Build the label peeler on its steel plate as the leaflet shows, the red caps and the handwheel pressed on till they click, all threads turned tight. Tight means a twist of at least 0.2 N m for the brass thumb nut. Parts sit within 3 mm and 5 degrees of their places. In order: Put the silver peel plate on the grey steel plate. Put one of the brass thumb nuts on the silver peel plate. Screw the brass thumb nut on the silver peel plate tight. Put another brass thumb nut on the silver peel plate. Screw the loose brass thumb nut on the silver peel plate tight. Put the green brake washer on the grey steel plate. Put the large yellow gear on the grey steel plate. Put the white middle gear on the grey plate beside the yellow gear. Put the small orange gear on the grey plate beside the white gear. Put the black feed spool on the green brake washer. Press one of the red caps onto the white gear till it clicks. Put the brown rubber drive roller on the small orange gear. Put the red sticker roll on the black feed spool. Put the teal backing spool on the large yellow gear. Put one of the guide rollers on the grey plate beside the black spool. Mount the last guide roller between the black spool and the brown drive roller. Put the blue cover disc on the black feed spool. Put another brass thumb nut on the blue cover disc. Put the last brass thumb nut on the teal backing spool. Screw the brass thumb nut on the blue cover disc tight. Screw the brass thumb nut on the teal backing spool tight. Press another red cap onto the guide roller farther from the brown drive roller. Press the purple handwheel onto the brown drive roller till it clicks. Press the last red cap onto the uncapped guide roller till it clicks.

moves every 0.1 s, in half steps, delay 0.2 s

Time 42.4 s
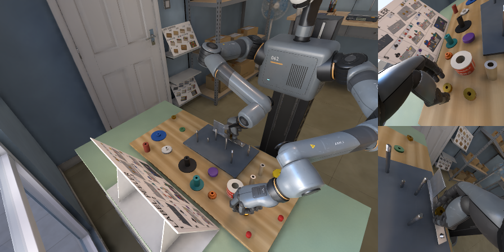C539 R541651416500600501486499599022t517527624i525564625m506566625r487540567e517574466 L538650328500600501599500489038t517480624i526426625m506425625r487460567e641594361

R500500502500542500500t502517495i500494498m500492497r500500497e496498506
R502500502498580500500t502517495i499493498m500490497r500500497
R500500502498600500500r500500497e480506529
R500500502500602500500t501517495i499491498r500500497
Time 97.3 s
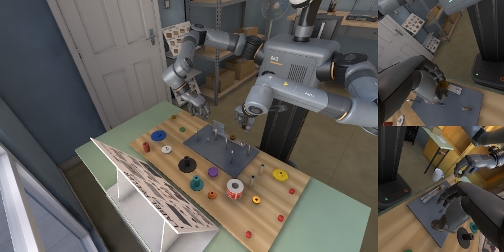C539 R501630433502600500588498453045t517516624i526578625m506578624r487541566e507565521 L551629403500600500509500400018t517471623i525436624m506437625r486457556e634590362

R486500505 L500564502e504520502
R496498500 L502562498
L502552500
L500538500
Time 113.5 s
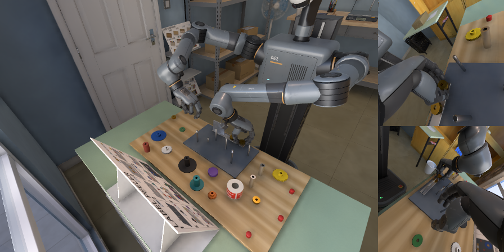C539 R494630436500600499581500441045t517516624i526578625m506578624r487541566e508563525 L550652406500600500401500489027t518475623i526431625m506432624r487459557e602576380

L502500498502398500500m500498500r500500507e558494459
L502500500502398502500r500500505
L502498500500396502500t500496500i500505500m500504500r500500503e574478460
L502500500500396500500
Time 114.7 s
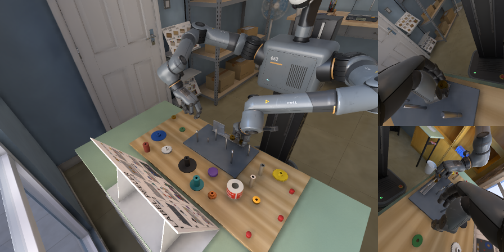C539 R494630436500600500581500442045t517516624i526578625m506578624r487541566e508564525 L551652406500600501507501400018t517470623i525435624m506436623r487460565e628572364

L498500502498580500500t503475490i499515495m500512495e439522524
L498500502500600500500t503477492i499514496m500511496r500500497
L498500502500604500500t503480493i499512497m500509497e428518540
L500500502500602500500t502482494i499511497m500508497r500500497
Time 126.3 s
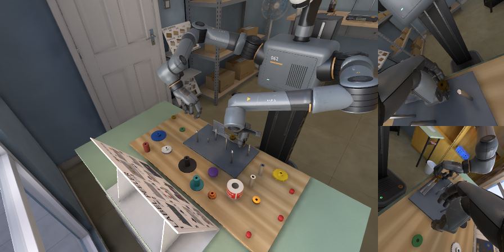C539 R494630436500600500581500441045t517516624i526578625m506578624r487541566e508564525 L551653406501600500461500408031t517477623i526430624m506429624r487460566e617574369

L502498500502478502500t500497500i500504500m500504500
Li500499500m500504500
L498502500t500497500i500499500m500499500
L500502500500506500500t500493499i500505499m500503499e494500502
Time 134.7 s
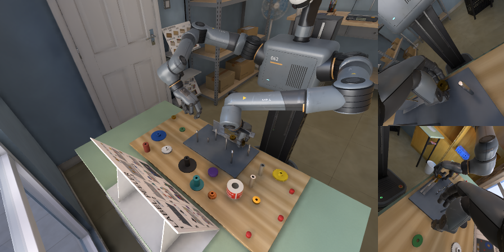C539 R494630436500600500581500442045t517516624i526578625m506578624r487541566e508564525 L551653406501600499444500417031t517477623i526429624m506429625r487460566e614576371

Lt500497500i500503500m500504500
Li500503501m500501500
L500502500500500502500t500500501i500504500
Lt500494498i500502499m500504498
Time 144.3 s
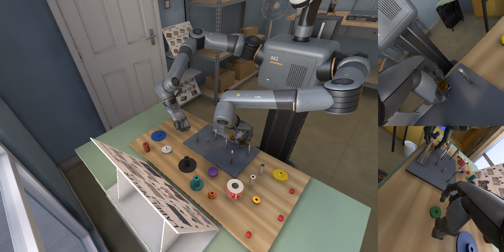C539 R480656440500600500555500417025t517517607i527575609m506544575r487540566e506571526 L551653406500600500422500437025t517474623i525432625m506432624r487460566e609578374

Lt501495499i500503499m500503499
L500500500t502479493i499511497m500510496r500500498
Lt504465484i498519493m500517492r500500497
Lt504465484i498519493m500517492
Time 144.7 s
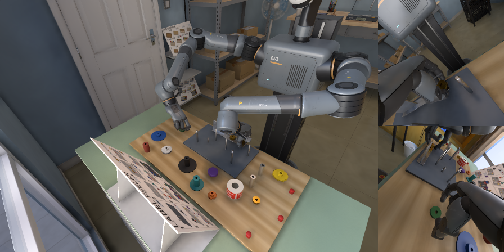C539 R480656440500600500555500417025t517517607i527575609m506544575r487540566e506571526 L551653405506600507434509425022t517472624i525433625m506434625r487459567e610580373

L498500500500508500500t504467486m500518492r500500497
L496498500500524500500t504467486m500519492r500500497
L496498500500536500500t504466484i498519493m500520491
L496500502500540500500t504464482i498520492m500521490r500500497e471500522
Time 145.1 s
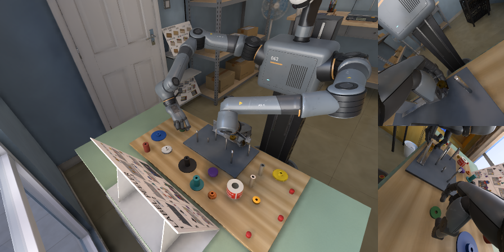C539 R480656439500600500555500417025t517517607i527575609m506544575r487540566e506571526 L551654405506600507433509426017t517469623i525436624m506434624r487459563e609581373

L498500500500540500500
L500500500500540500500i498522492m500519491r500499497
L500500500500540500500
L500500498498540500500e479496517
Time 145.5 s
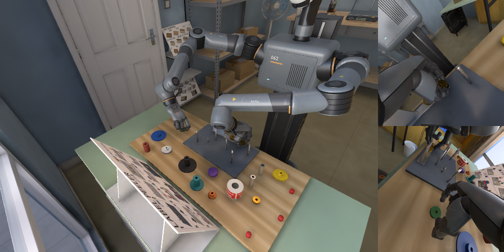C539 R480656440500600500555500417025t517517607i527575609m506544575r487540566e506571526 L550654405508600505415509448016t519468623i525435624m506436624r487459560e604581378

L500500498498540500500t498465483i498523491r500499498e483484519
L500500498500540500500e483472521
L500500496500532500500
hold
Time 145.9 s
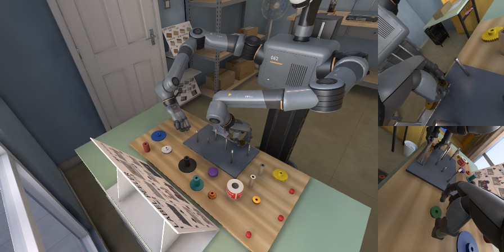C539 R480656440500600500555500417025t517517607i527575609m506544575r487540566e506571526 L550654406509600502404509474015t522467622i525434625m506437624r487458558e600580381

L502500496500506500500t496466483
hold
hold
Lt497482493i499512496m500509496
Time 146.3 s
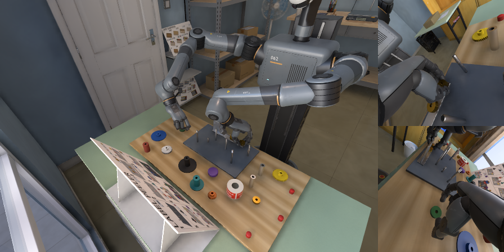C539 R480656440500600500555500417025t517517607i527575609m506544575r487540566e506571526 L550653406509600502401509487015t522468623i525434625m506437624r486458556e599578383

L500500496500504500500t501500500i500501500m500501500
Lt500501500i500499500m500499500
Lt500501500i500499500m500498500
Lt499501500i500499500m500498500
L502500494498502502500t499502500i500498500m500498500
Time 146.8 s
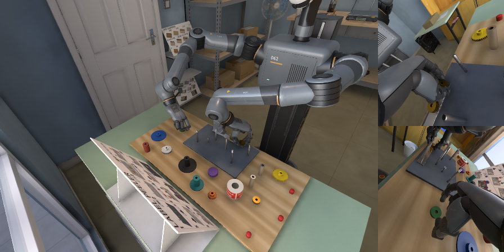C539 R480656440500600500555500417025t517517607i527575609m506544575r487540566e506571526 L550653406509600502401509489018t524470623i525432625m506437624r486458556e599578384

L504498498499500510500t497507501i500495500m500494500r500501504
L506498500497492516500t495507501i500496500m500494500r500502506
L506498500497458514500i500499500m500494500r500503507e528486472
L504500500498422506500t496497500i500505499m500503500r500501507
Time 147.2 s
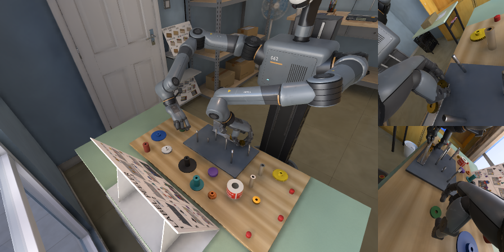C539 R480656440500600500555500417025t517517607i527575609m506544575r487540566e506571526 L550653406506600501401506489024t522472623i526430625m506432624r487458557e600577382

L502500500502404500500t498494500i499507499e536498468
L500500498504408498500i499506500
L500498496508442494500t500495500i500504500m500505500
L500500496513478489500t500495500i500499500m500505500
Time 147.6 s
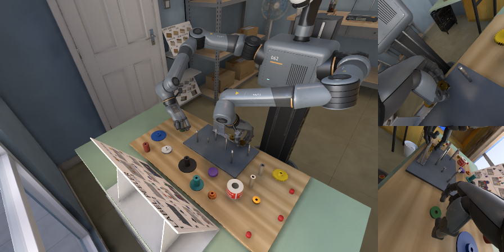C539 R480656440500600500555500417025t517517607i527575609m506544575r487540566e506571526 L551653406500600500417500444026t517474624i525432624m506431624r487460566e607575376

L498502496512496491500t500499500i500502500m500501500
Lt502485495i499509498m500506497r500500499
Lt503472488i499517495m500514494r500500497
L502500500t505465483i498521492m500518491
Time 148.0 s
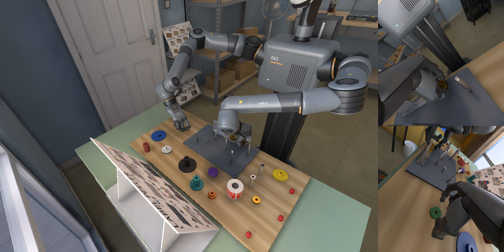C539 R480656440500600500555500417025t517517607i527575609m506544575r487540566e506571526 L551653405505600507435508425021t517470624i525433625m506433625r487460566e609578374

Lt503472488i499517494m500514494r500500497
L500500500500504500500t503474490i499515495r500500497
L500498500500516500500t504471487i499517494m500515494
L500498500500528500500t505467484i498519493m500517492r500500497e479500515
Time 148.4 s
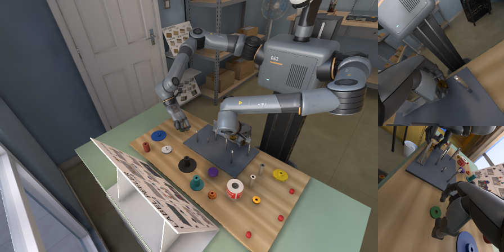C539 R480656440500600500555500417025t517517607i527575609m506544575r487540566e506571526 L551653405505600507435509425017t517468623i525435625m506434624r487460564e609578374

L500500500500534500500t505463481i498521492m500518491r500500497
L500500500498534500500
L500498500498534500500t502464482r500499497
L500498500500534500500t501465482e477494519
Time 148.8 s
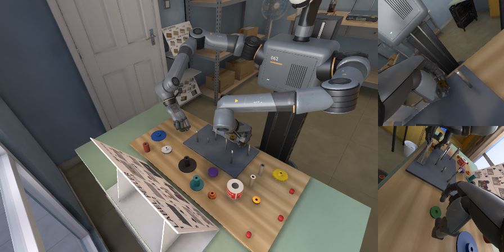C539 R480656440500600500555500417025t517517607i527575609m506544575r487540566e506571526 L550654405506600506423509437016t519467623i525434625m506435624r487460560e606579376

L500498500500522500500
L500498502m500519491r500499499
L500498502
hold
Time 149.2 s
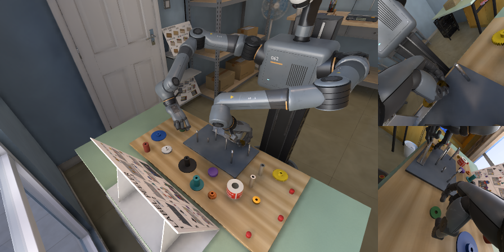C539 R480656440500600500555500417025t517517607i527575609m506544575r487540566e506571526 L550654405508600504411509455015t520467623i525436624m506434624r487459557e603578379

hold
Lt499466483r500499500
hold
L500498504
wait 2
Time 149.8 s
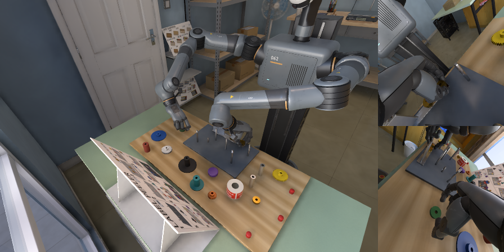C539 R480656439500600500555500417025t517517607i527575609m506544575r487540566e506571526 L550653405507600504411508455015t520467623i525436624m506434624r486457557e603578379

R500510504498502500500 L500498504500504500500t498482493i499510497m500510496
R500522504 Lt500501500i500501500m500501500
R500526504 Li500499500m500499500
R500522500t500502500i500497500 Lt500501500i500498500m500498500
R500514500t500508500i499492500 Lt499501500i500498500m500497500
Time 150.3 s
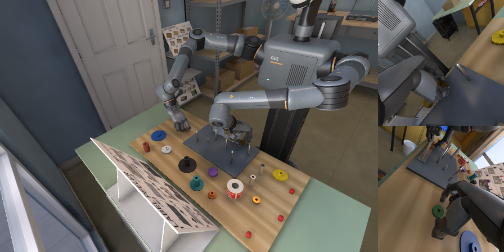C539 R480659440500600499554499416025t517517607i527575609m506544575r487540566e506572526 L550653405508600504411508456018t521469623i525435625m506434624r486457557e602578380

R500504500500502500500t500512500i499488500 Lt499502500i500498500m500497500
Lt497507500i500495500m500495500r500501504
Rt500507500i500498500 L498496500t496508500i500497500m500497500r500501505
Rt501496499i500499499m500500499 L500476500t495507500m500499500r500501505
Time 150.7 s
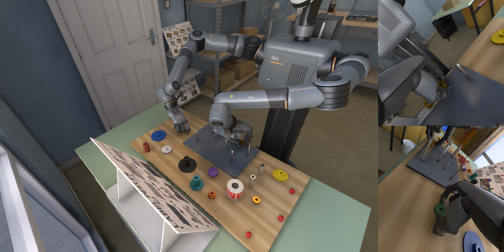C539 R480660439500600499554499416014t517525608i526568609m506544575r487540566e506573525 L551653405507600504410508457023t521471623i525432625m506430624r486457557e602578380

Rt501498499i500496498m500500497r500500498 L500452498500498500500t498502500m500501500r500501505
Rr500500497 L502438494r500501505
Rt500502500i499495499m500500497 L505436490500498498500t500502500i500496500m500498500r500501504
Rt500503499i500495499m500500497r500500497 L507450488500492500500t500507500i501492500m500493500e517468491
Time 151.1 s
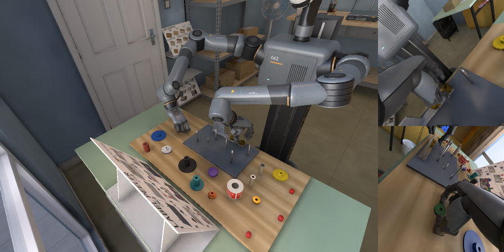C539 R480661440501600499554499416016t518523607i526567608m506544574r487541565e506573525 L550646405507600504411508456032t517478623i526430625m506429624r487459563e603575379

Rt500504499m500500497r500500497 L509470481500484500500i501493500
R500496502m500500497 L513480475498474500500
R500486502m500500497r500500497 L518482469498468502500
R500460500 L522484463496466504500
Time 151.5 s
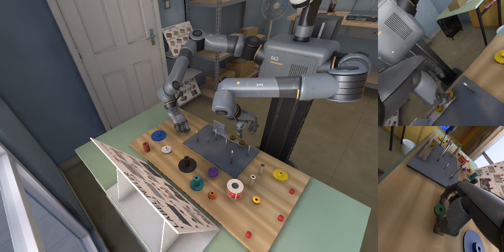C539 R480660440500600499554499416014t517524607i526567609m506544570r487541562e506574525 L552637402507600504415508449044t517484623i526423625m506423624r487459566e607569376

R502434500i499494498m500500497r500501497 L524484461496464504500
R504416498e511466515 L524484459498464502500e551480477
R509410489m500500497r500501498 L524486459498466502500e549484479
R524428471500506498500 L522488461496466502500e551486481
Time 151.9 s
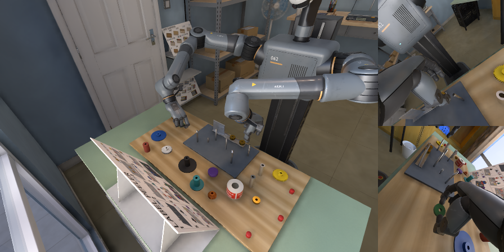C539 R480650440500600499554499416014t517525608i526566609m506544567r487541558e507571528 L557633394503600503431504428046t517485623i526422625m506422624r487459566e617567370

R541456453502510498500 L520490465496466502500
R558478436502514500500m500501499r500501499 L516490471498470502500
R568490424500516500500 L513494479498476502500
R569496422498516500500e494488464 L511500483498486502500
